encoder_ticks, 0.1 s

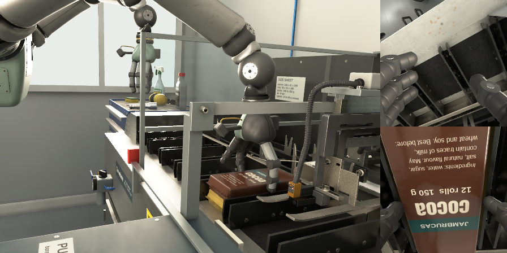R joints -55 139 19 75 -45 33 33, 610 -501 69, 8 0 -100, 0 100 0, 92, tips 0 -56 145, 23 102 130, 0 53 146, -23 102 130. L joints 131 7 -111 97 -70 38 55, 483 -15 233, 0 0 -100, 56 83 0, 61, tips 0 40 145, 23 -38 147, 0 -38 147, -23 -38 147. Torso joints 752. Camera 210 -1025 292, 40 90 -18, 91 -40 4
1420,3626,2259,2898,1539,2428,2421,92,0,-56,145,23,102,130,0,53,146,-23,102,130,3535,2126,786,3148,1256,2482,2673,61,0,40,145,23,-38,147,0,-38,147,-23,-38,147,752

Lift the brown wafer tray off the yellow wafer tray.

1414,3627,2259,2896,1542,2425,2422,75,0,-52,144,23,103,129,0,48,146,-23,103,129,3535,2124,785,3145,1256,2483,2671,61,0,40,145,23,-38,147,0,-38,147,-23,-38,147,752
